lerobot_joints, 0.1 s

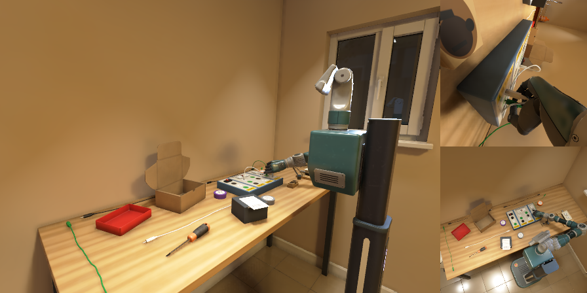R joints 15 85 -40 117 162 -3 -163, 525 -272 66, 89 -7 -45, 9 100 2, 0, tips 17 37 106, 18 58 109, 6 45 63, -10 44 56, -22 42 51. Torso joints 660. Base. Camera -201 919 453, 68 -71 -16, -72 -70 2
{"j1.pos": 14.6, "j2.pos": 85.0, "j3.pos": -40.3, "j4.pos": 116.7, "j5.pos": 162.4, "j6.pos": -3.3, "j7.pos": -162.5, "grip.pos": 0, "thumb_x.pos": 16.5, "thumb_y.pos": 36.7, "thumb_z.pos": 106.2, "index_x.pos": 18.2, "index_y.pos": 57.6, "index_z.pos": 109.0, "middle_x.pos": 5.8, "middle_y.pos": 45.3, "middle_z.pos": 62.9, "ring_x.pos": -10.2, "ring_y.pos": 43.5, "ring_z.pos": 56.0, "little_x.pos": -22.1, "little_y.pos": 41.6, "little_z.pos": 50.9, "t1.pos": 660.0, "forward.pos": 0.0, "left.pos": 0.0, "turn_left.pos": 0.0}

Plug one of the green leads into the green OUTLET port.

{"j1.pos": 12.5, "j2.pos": 84.1, "j3.pos": -39.1, "j4.pos": 116.0, "j5.pos": 162.6, "j6.pos": -3.6, "j7.pos": -163.4, "grip.pos": 0, "thumb_x.pos": 21.2, "thumb_y.pos": 62.1, "thumb_z.pos": 87.3, "index_x.pos": 24.4, "index_y.pos": 32.2, "index_z.pos": 88.7, "middle_x.pos": 6.1, "middle_y.pos": 45.2, "middle_z.pos": 62.8, "ring_x.pos": -10.3, "ring_y.pos": 43.6, "ring_z.pos": 56.0, "little_x.pos": -22.3, "little_y.pos": 41.5, "little_z.pos": 51.1, "t1.pos": 659.6, "forward.pos": 0.0, "left.pos": 0.0, "turn_left.pos": 0.0}
